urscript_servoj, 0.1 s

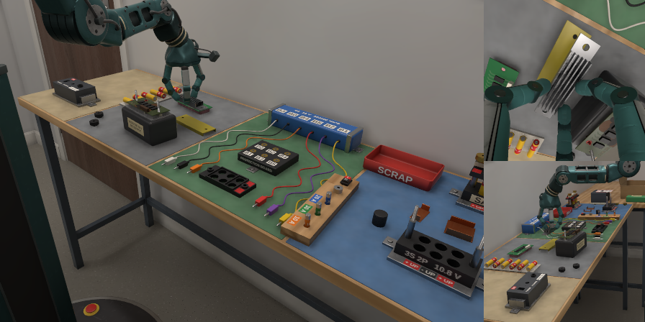R joints -84 18 74 -20 -56 -149, 162 464 894, 2 1 -100, -52 -85 -2, 35, tips 0 -28 152, 21 12 151, -21 12 152. Torso joints 825. Base. Camera 567 -496 1272, -21 85 -49, 97 25 2
servoj([-1.4685, 0.3199, 1.2959, -0.3546, -0.9840, -2.6009])
rq_move(195)
set_thumb([0.000, -0.028, 0.152])
set_index([0.021, 0.012, 0.151])
set_middle([-0.021, 0.012, 0.152])
set_torso([0.825])
set_base([0.000, 0.000, 0.0000])

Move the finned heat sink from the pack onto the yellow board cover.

servoj([-1.4567, 0.3566, 1.0977, -0.4046, -0.8186, -2.5338])
rq_move(221)
set_thumb([0.000, -0.022, 0.151])
set_index([0.020, 0.007, 0.150])
set_middle([-0.020, 0.007, 0.151])
set_base([0.000, 0.000, 0.0004])
